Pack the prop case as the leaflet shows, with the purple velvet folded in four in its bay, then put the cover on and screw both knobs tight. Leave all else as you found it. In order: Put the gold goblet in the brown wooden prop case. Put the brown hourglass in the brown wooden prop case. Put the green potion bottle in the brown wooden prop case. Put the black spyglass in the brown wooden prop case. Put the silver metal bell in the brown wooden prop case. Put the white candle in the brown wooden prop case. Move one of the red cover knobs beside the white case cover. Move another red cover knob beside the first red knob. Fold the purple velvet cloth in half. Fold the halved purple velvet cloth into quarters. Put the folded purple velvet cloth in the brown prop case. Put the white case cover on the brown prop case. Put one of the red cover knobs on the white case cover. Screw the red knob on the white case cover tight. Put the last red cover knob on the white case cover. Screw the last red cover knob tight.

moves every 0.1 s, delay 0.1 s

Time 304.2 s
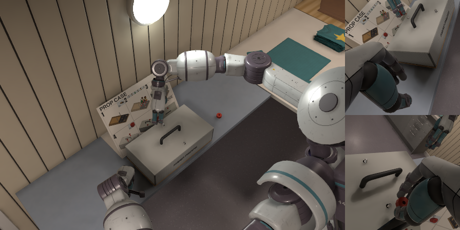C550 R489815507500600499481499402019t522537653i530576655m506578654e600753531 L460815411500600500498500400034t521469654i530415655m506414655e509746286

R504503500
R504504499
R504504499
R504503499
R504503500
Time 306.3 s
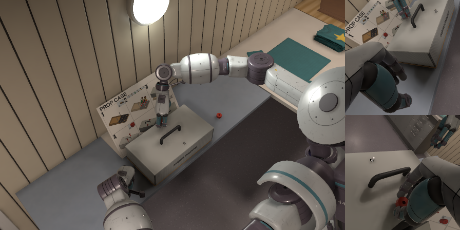C550 R494821506500600498481498402019t523537653i530576655m506577654e604757534 L460815411500600500498500400034t521469654i530415655m506414655e509746286

R500499500501500500500
R499498500
R498498500
R498499500
R499501500
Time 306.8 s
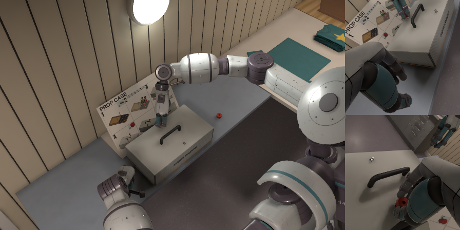C550 R493820506500600499481499402019t523537653i530576655m506577654e604757533 L460815411500600500498500400034t521469654i530415655m506414655e509746286

R500503500
R500504500
R500503500t501515496i499490497m500496499
R500500500
hold
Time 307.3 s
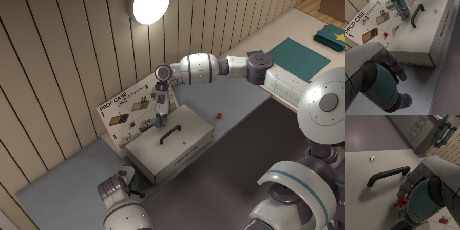C550 R493821506500600499481499402019t522537653i530576655m506578654e603758533 L460815411500600500498500400034t521469654i530415655m506414655e509746286

hold
hold
hold
hold
hold
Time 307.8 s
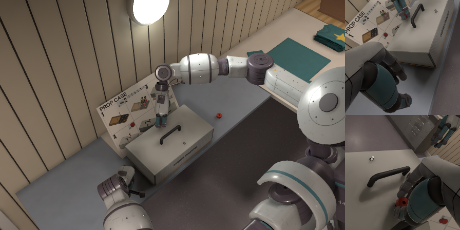C550 R493821506500600499481499402019t522537653i530576655m506578655e604757533 L460815411500600500498500400034t521469654i530415655m506414655e509746286

R500501501
R500502501
hold
R500502500
R500502500
